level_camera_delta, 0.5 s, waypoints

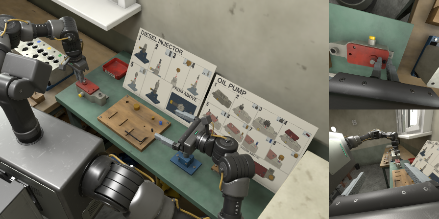R 6 896 747, -82 7 57, 57 -3 82, 110. L -406 1117 1217, 0 100 0, -74 0 67, 14. Camera 1191, -1 74 67, 100 1 0

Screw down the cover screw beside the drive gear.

R500500500 L499500500500500500486
